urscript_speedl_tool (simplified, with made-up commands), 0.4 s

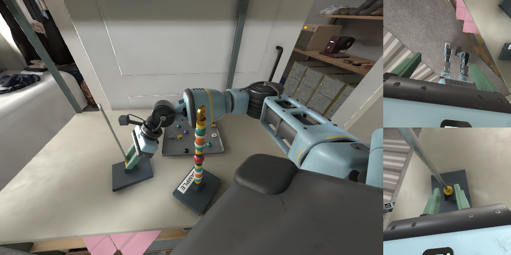R -212 392 285, -61 73 -31, -46 0 89, 31. L -266 175 -63, 0 100 0, 73 0 68, 110. Base. Head -43 40. Camera 462, 0 65 76, 100 0 0

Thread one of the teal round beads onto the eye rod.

right: speedl(in_tool([-0.109, 0.048, -0.115, 0.00, 0.00, 0.00]), a=5)
right: rq_move(175)
left: speedl(in_tool([0.000, 0.000, 0.000, 0.00, 0.00, 0.00]), a=5)
left: rq_move(0)
set_base([0.000, 0.000, 0.000])
set_head([0.00, 0.00])
